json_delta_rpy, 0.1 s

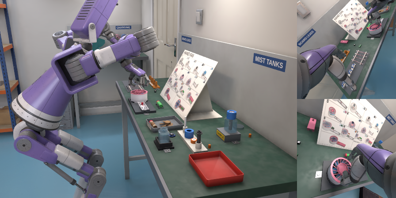R 390 14 85, 2 3 -100, 85 -52 0, 27, tips 16 18 106, 16 76 107, 6 44 69, -10 40 62. L 339 401 187, 0 0 -100, -82 57 0, 96, tips 15 12 123, 21 -106 124, 4 -106 125, -13 -107 122. Base. Camera 116 -1382 480, 22 93 -31, 97 -23 -1

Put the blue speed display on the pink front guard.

{"right": {"middle": {"middle_x": 0.0, "middle_y": -0.7, "middle_z": 0.9}, "ring": {"ring_x": 0.0, "ring_y": -0.2, "ring_z": 1.2}}}
